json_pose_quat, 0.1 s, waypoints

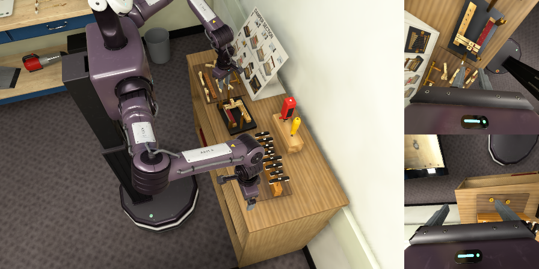R 362 -497 212, 0 0 -100, 0 100 0, 110. L 464 57 178, 1 0 -100, -89 -47 -1, 30. Base. Camera 149 -869 1229, 11 54 -83, 96 -26 -4
{"right": {"position": [0.362, -0.497, 0.212], "rotation": [0.002, -0.001, -1.000, -0.001], "gripper": 0.110}, "left": {"position": [0.464, 0.057, 0.178], "rotation": [0.002, -0.856, 0.517, -0.003], "gripper": 0.030}, "base": [0.000, 0.000, 0.000]}

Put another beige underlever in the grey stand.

{"right": {"position": [0.362, -0.496, 0.213], "rotation": [0.001, 0.000, -1.000, -0.001]}, "left": {"position": [0.447, 0.084, 0.173], "rotation": [0.003, -0.940, 0.341, -0.001]}, "base": [-0.001, 0.000, 0.000]}
